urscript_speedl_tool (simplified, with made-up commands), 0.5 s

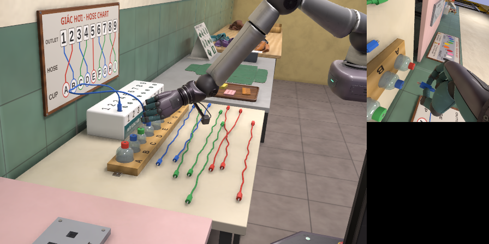R -104 422 1135, -88 43 21, -25 -2 -97, 2, tips 19 33 107, 18 56 109, 6 45 63, -10 43 55, -22 42 51. Base. Camera 566, 2 35 94, 100 -6 0

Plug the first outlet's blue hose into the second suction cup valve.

speedl(in_tool([0.016, -0.006, 0.060, 0.00, -0.08, 0.00]), a=5)
rq_move(255)
set_thumb([-0.001, 0.000, 0.002])
set_index([-0.002, 0.000, 0.000])
set_middle([0.000, 0.000, 0.000])
set_ring([0.000, 0.000, 0.000])
set_little([0.000, 0.000, 0.000])
set_base([0.000, 0.000, 0.000])
